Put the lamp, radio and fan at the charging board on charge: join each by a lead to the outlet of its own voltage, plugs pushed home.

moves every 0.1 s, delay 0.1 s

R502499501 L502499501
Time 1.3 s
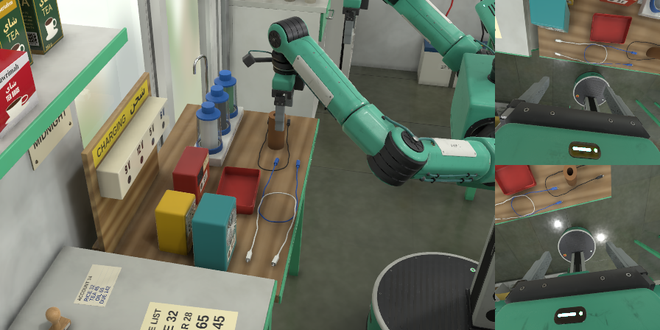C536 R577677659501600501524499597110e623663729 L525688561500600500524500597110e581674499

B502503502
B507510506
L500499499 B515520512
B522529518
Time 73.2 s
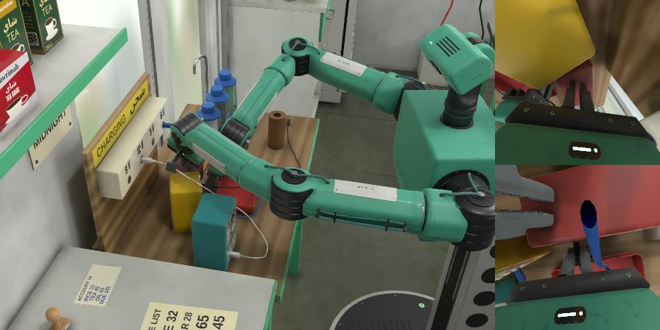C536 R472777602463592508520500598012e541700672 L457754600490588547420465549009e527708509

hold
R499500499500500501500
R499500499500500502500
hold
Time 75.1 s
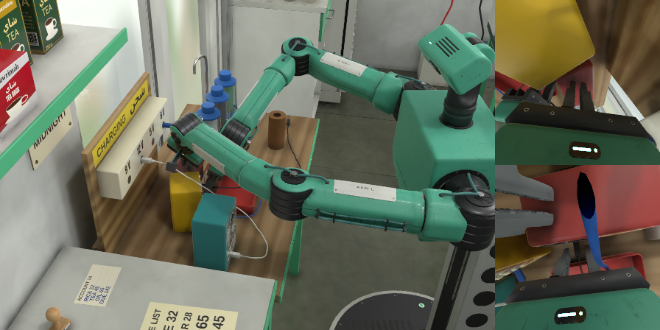C536 R472777602461592508520500598030e541700672 L457754600491588547420465549010e527708509

R514474497500501500500 L502473495498500500500
R524469496500502501500 L506460491498502501500
R538473497500505501500 L513460479496506501500
R548481499500508500500 L518465466493509500500
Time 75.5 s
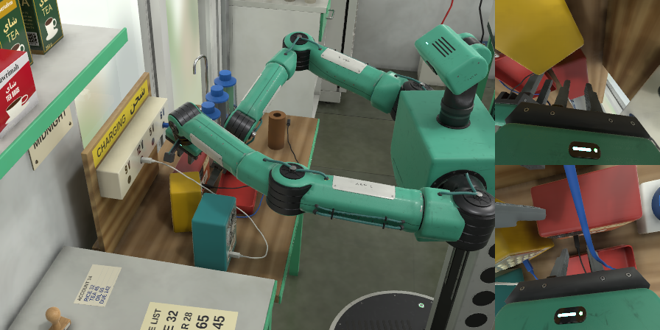C536 R477768601461592508521500598037e544696675 L457745599491589545420466550030e527702507

R551488505500510499500e513490514 L519468459492510500500
R551491512500510499500e516493517 L521470457492511500500
R548494523500511500500e521497522 L522474455492511500500
R545497532501511500500 L522478453491511501500
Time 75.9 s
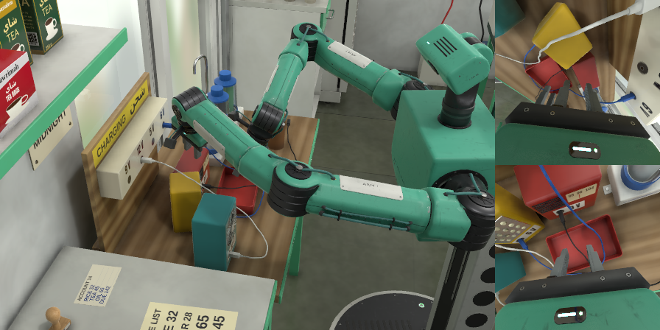C536 R497761603462592513534501594037e550691681 L464731583496593536429472564030e527692493

R541499537501511499500 L522483450491512502500
R538500539500511499500 L521488449492511502500
R537501541500511499500 L521490447492511502500
R536501541500511499500 L521492448492511502500
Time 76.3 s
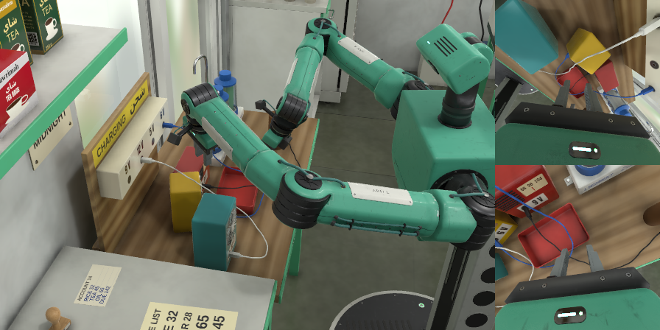C536 R515760618464592519548501588037e564693695 L473723563498597525441478578030e530686475

R537501542501511499500 L521493448492511502500e513491462
R536500542501511500500 L521493448492511503500
R534500544501511500500 L521493447493511503500
R531501545500511500500 L521494448493510504500
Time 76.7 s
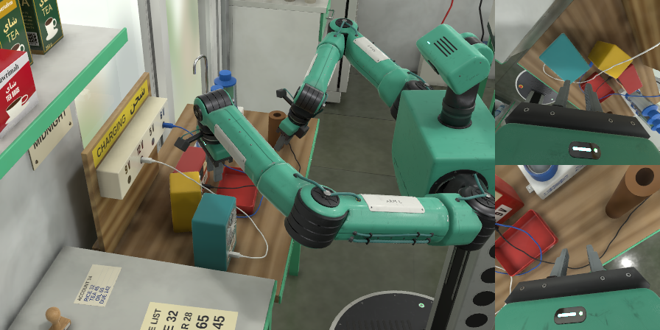C536 R532760638468592525563501578037e591701710 L483720538496599513457486589030e538682453

R528502547500511500500 L520494447493511504500
R525502549501511500500 L520494448493511504500
R521502551501511499500 L520494448493511504500e526498462
R518502552501510499500 L520494449494511505500e528499463
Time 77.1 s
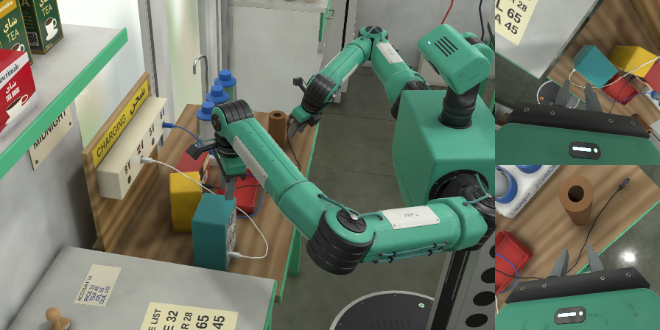C536 R542761656472592529573501568037e613709716 L490718519491599506471492595030e545681440

R515502553501510500500e553525498 L518494454495510505500e526502467
R511503553501510500500e545523495 L515495461495508504500e523502473
R504505553501511501500e532517494 L511497472496506503500
R498508553501511500500 L508498481498504502500
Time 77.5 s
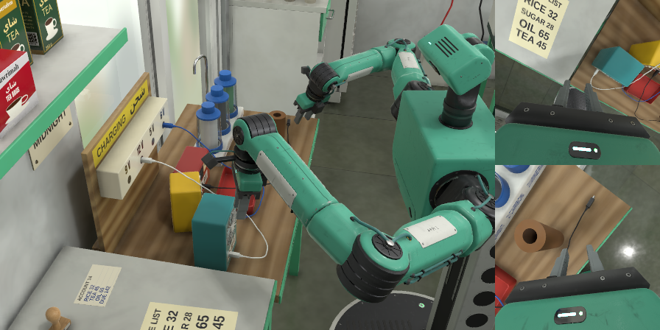C536 R549762679477592533582501557037e637720715 L498715500484599500485498599030e557681425

R489511550502510500500 L504499490499502500500
R482514544502510501500
R481520535502508501500
R485524523501505501500e487496502
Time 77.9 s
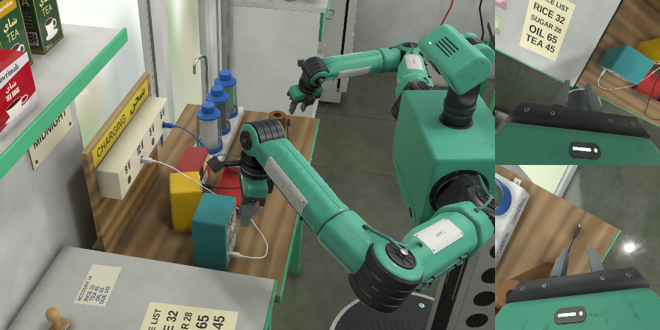C536 R545767700482591537590500543037e641721714 L499715495483598498489500599030e560682421

R492521510e491499501
R498516503
R500509499
R500503499500500500500
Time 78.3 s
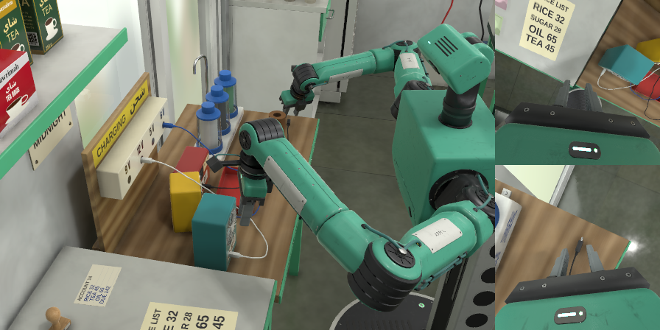C536 R541777707483591539592500539037e638720715 L499715495483598498489500599030e560682422

hold
R501499499
hold
hold
R501498499
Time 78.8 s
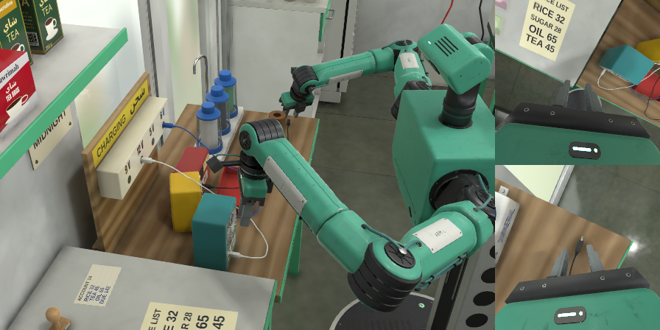C536 R541778707483591539592500539037e638720715 L499715495483598498489500599030e560682422

R502497498
hold
hold
hold
R501503502
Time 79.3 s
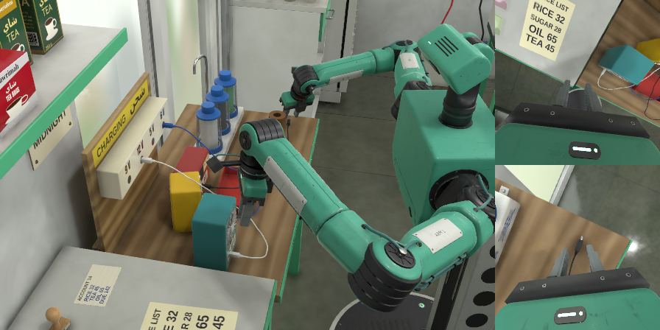C536 R541777706483591539592500539037e638720715 L499715495483598498489500599030e560682422

R501508504
R500512505
R500514505
R501513503501499500500
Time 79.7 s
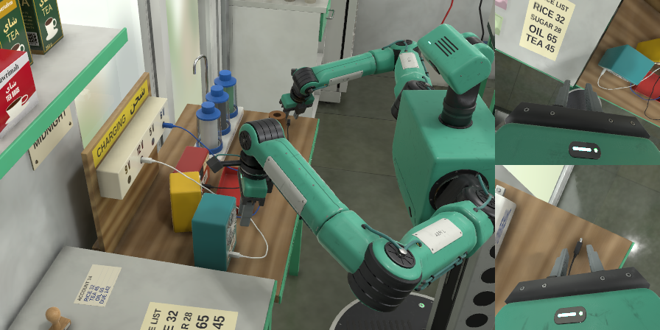C536 R541782708483591539592500539037e638720715 L499715495483598498489500599030e560682422

R501510501
R501506500500500500500
R501503499
hold
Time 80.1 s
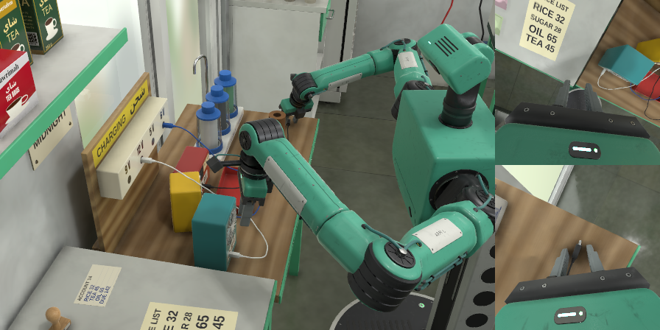C536 R541786709483590539592500540037e638719715 L499715495483598498489500599030e560682422

hold
R501500499500500500464
hold
R501499499
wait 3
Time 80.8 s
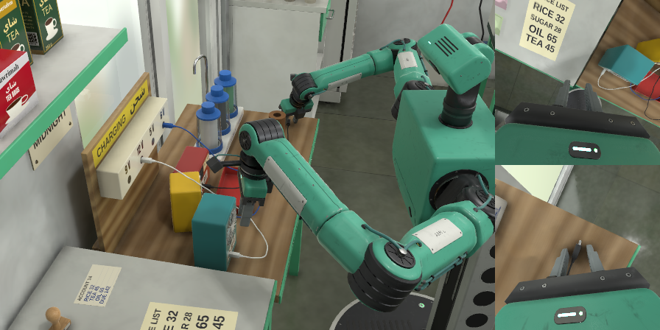C536 R541786709484590539592499539037e638719715 L499715495483599498489500599030e560682422

hold
hold
hold
hold
R501492498
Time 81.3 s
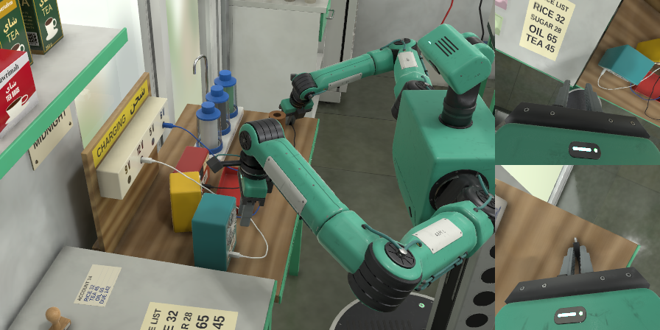C536 R541785709484590540592499539012e638719715 L499715495483598498489500599030e560682422

R501482496499499501500e504505499
R503471490499497501500e506508498
R504464483498495501500
R506459475497493501500
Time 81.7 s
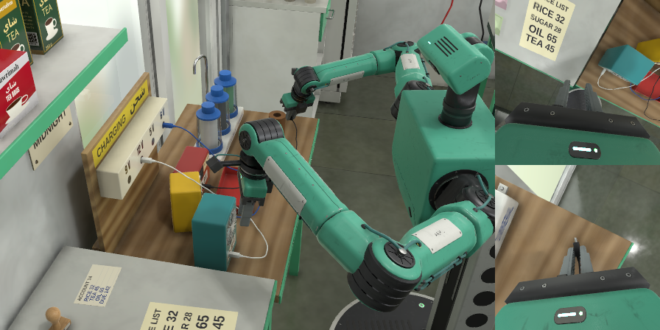C536 R541777706481591538591501542012e640721715 L499715495483599498489500599030e560682422

R507457469497492501500
R505457464497491502500
R502460461496491501500e489500503
R498464457497492500500e476494505
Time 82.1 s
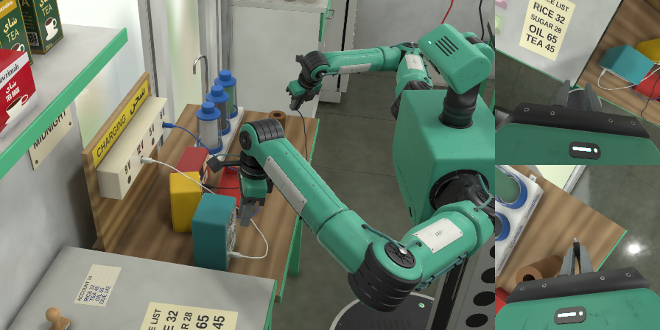C536 R543759693475592530585506553012e641722714 L499715495483598498489500599030e560682422

R494468454498492500500
R490473452498492500500
R487475450498492500500
R484477450499493500500
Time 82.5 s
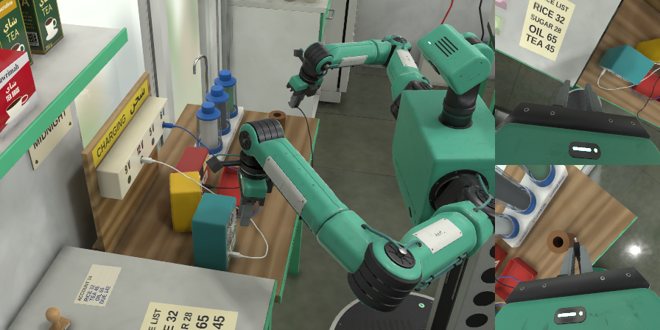C536 R540746673472593524578508562012e629717716 L499715495483598498489500599030e560682422

R483480450500494500500
R482483449500494500500
R482484450500494500500e445463486
R480485451500494500500
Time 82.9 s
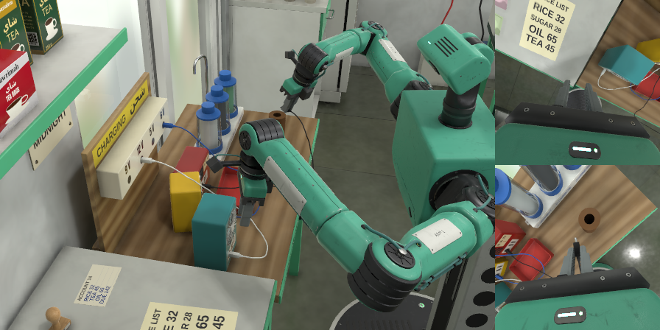C536 R532739652470593522572507569012e606704715 L499715495483599498489500599030e560682422

R479485451500494500500
R479487450501494500500
R477488451501494501500
R476489452500494501500e454475467
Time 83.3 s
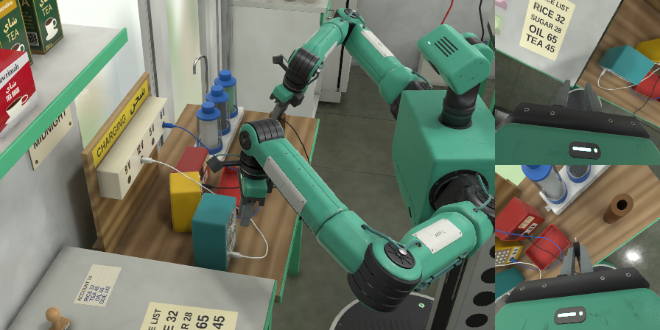C536 R522733631468592521566506575012e583689705 L499715495483598498489500599030e560682422

R475489453500493500500e457477464
R474489454501493500500e459480462
R472491454501494501500e461485461
R471493455500494501500e465488461
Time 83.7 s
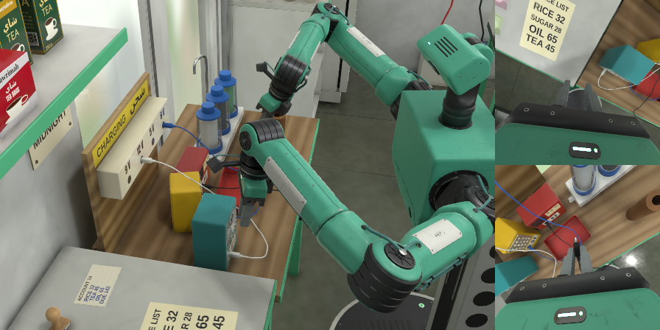C536 R511729611467592519558505581012e564679690 L499715495483598498489500599030e560682422

R469494456501493501500
R467495458501493501500
R466496459501493501500
R464497460501493501500
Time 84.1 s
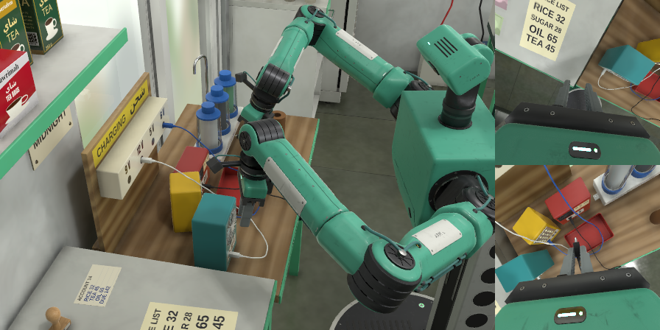C536 R495727589464592517549503587012e547674668 L499715495483598498489500599030e560682421

R463498461501493501500
R462499462500493501500
R462500462500493502500e481502458
R461499463501493502500
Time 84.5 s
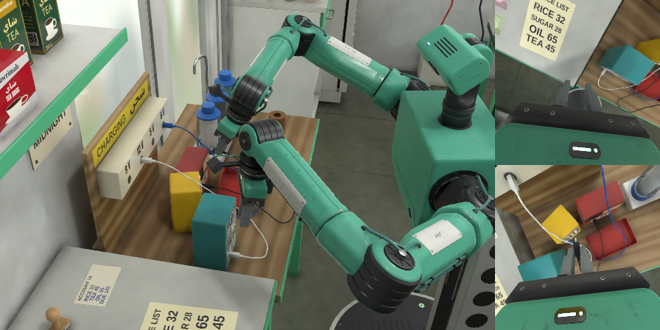C536 R480727574463592514541502591012e539674654 L499715495483598498489500599030e560682421

R461499463501493502500
R461500464501493502500
R460501465501493502500
R459502465501493502500
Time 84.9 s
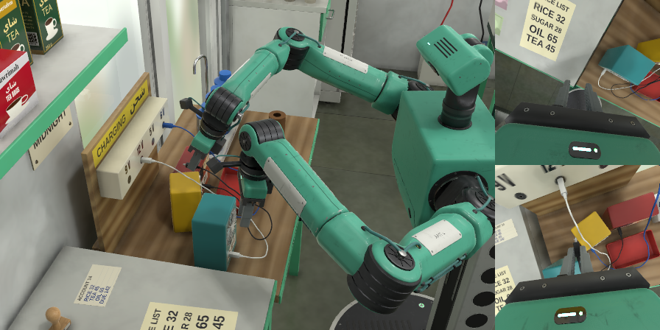C536 R461727555460591512531501595012e531677630 L499715495483598498489500599030e561682421

R459502467501493502500
R462501472501494502500
R466500479500495502500
R474500489
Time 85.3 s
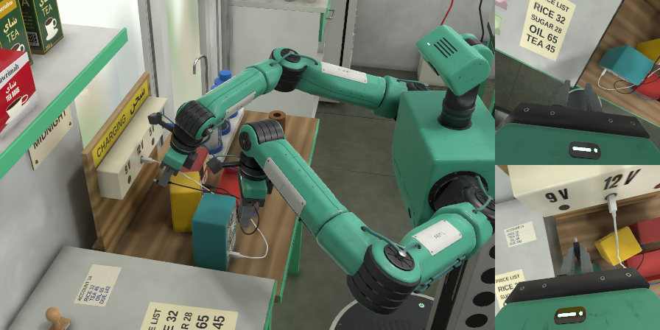C536 R446728543459590510523500597012e528682613 L499715494483599498489500599030e561682421

R482499497
R491499502500499501500
hold
hold
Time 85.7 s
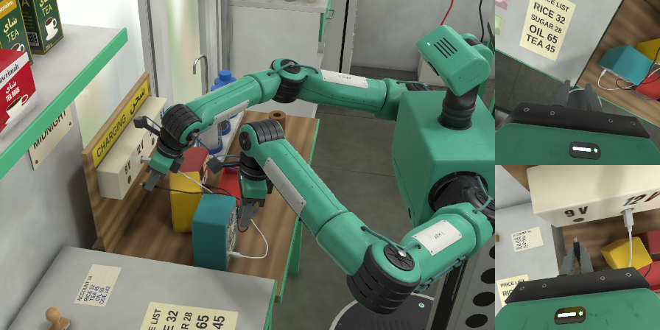C536 R440729541457590508520500598012e528685604 L499715495483599498489500599030e560682422

hold
hold
R501499501
hold
R498499504
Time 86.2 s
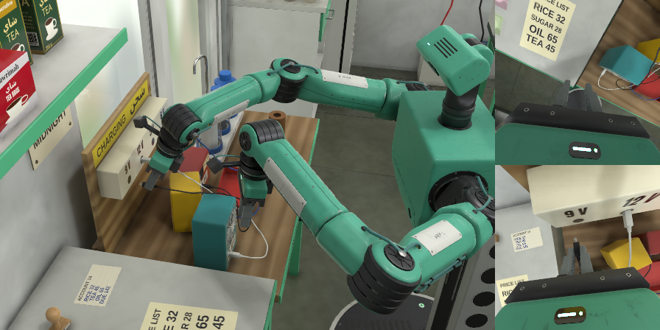C536 R440729541457590509520500598012e528685604 L499715495483599498489500599030e561682421

R492498509
R488498511500501500500
R488498510
R490498507
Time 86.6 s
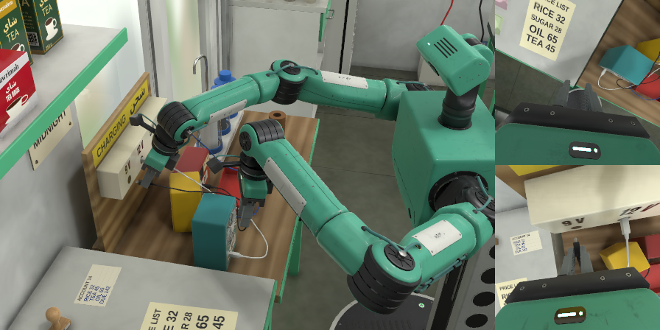C536 R435728544458590509521500598012e528687602 L499715495483599498489500599030e560682421

R493498505500500500500
R495499504
R495499503
R494499503
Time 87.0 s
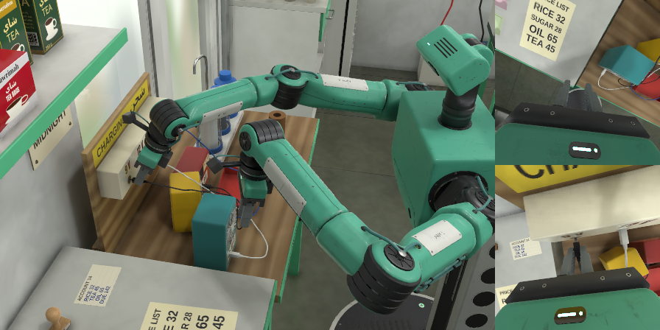C536 R432728545458590509521500598012e528688599 L499715495483599498489500599030e561682421

R494499503
R495499503
R495499503
R495499503
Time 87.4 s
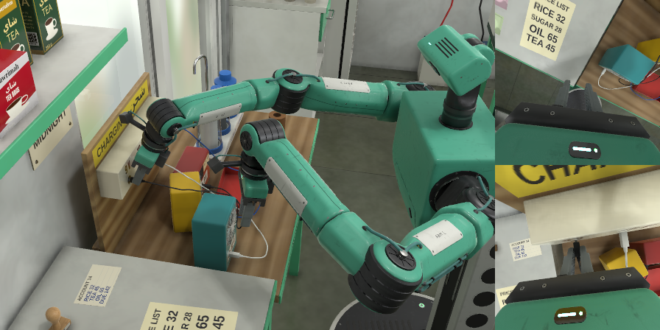C536 R431728545459591509521500598012e529689595 L500715495483598498489500599030e560682422

R496499503
hold
R495499503
R494499503
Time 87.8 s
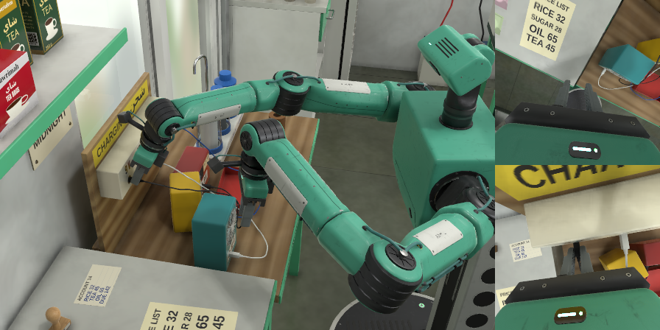C536 R430728546459591509521500598012e529689594 L500715495483598498489500599030e560682422

R493499503
hold
hold
hold
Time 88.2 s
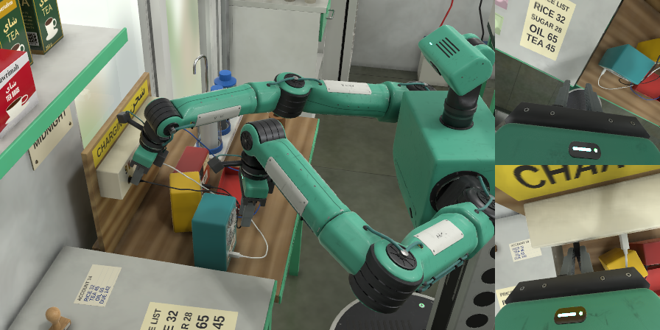C536 R430728546460591509522499598012e529690591 L500715495483598498489500599030e560682422

hold
hold
hold
R500500501500500500500
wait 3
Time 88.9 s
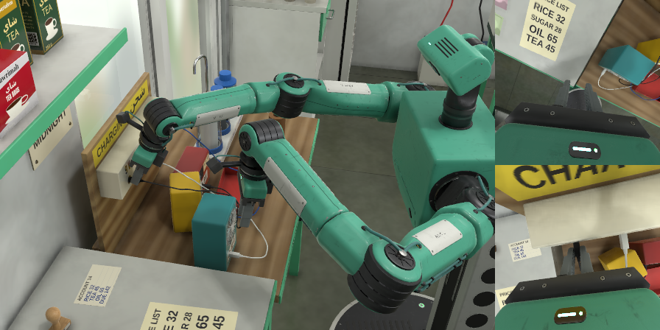C536 R430728546461592510522499598012e529690591 L499715495483599498489500599030e560682422

R502499501500500500500
hold
hold
hold
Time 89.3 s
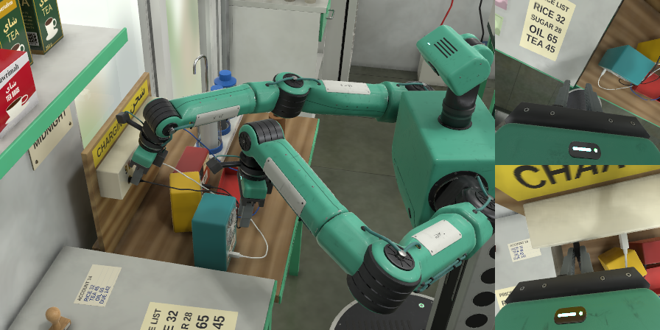C536 R430728545461592510522498598011e529689591 L499715495483599498489500599030e560682422

R503499502
hold
hold
hold
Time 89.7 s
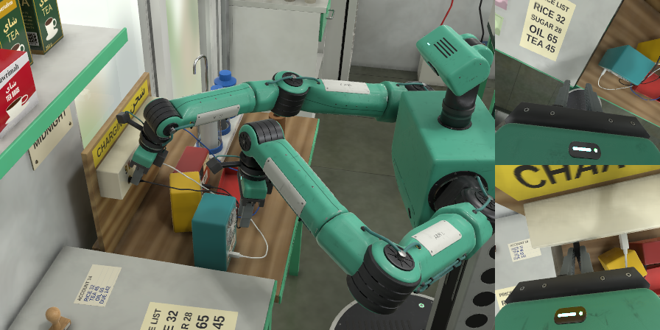C536 R430728546461591510522499598011e529689593 L499715495483599498489500599030e560682421

R503499501500500500518
hold
hold
hold
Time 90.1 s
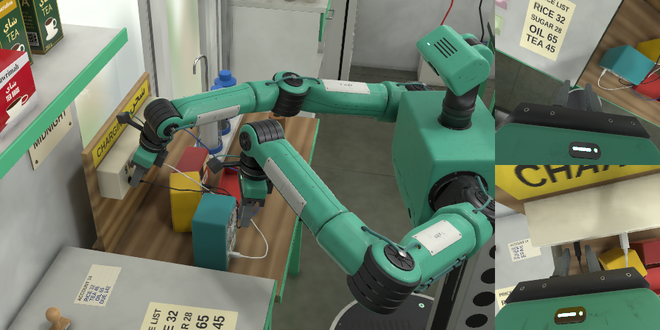C536 R431728545461591510522498598029e529689592 L499715494483598498489500599030e561682421

L501499501
R502499502
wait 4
R504491501499500503500
R508483501499499504500
R516474503
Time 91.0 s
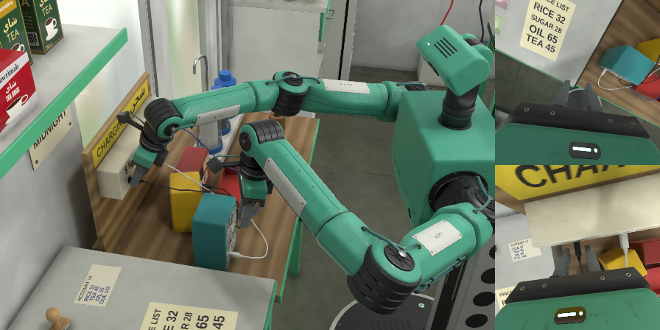C536 R431727545460591510522499598029e529688594 L499715494483599498489500599030e561682421

R524469505
R534469511499500500500
R544474518
R547476522499500500500
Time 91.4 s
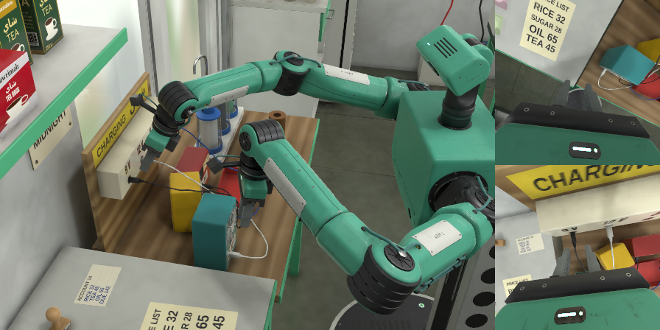C536 R440715547457590509521500598029e530679608 L499715494483599498489500599030e561682421

R546475521
R542476517
R536480514
R526485511
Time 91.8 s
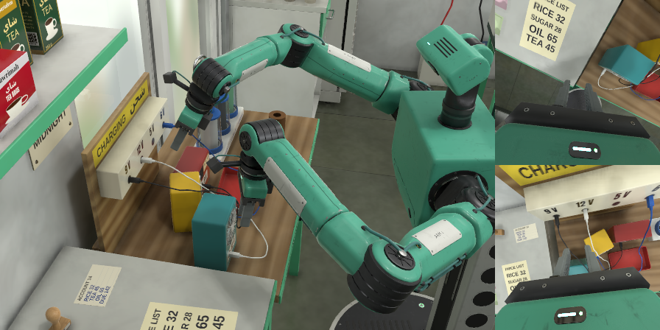C536 R459705555456590508521501598029e534669628 L500715495483599498489500599030e561682421

R518490508
R510495504
R503498502499500499500
R501499501
